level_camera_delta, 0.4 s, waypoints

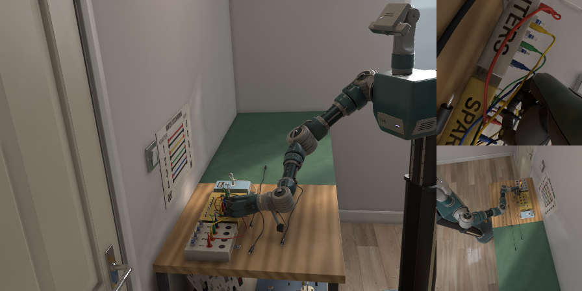R -21 778 1438, -53 27 80, -83 1 -55, 0, tips 18 35 107, 19 55 108, 7 44 65, -10 43 57, -22 42 52. Base. Camera 851, -3 34 94, 100 8 0

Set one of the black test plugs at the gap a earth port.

R500504500500500500501t500504498i501495497m500500500r500500499l501500499 B500500500
